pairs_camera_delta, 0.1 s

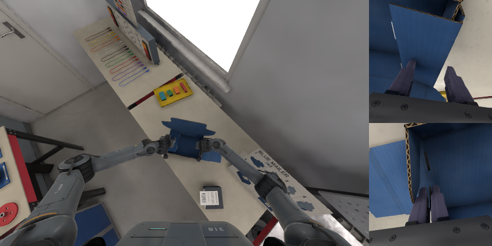R 129 181 923, 4 23 97, -97 -21 8, 10. L -102 112 895, 12 -10 99, -97 -21 10, 54. Base. Head 0 69. Camera 966, 0 -36 -93

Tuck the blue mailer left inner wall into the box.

R: position x=+0 y=+1 z=+3 rotation rx=-0.3 ry=+0.2 rz=+0.0 grip=+23 | L: position x=-3 y=+3 z=+3 rotation rx=-0.1 ry=-0.7 rz=+0.3 grip=-1 | base forward=+0 left=+0 turn_left=+0.0
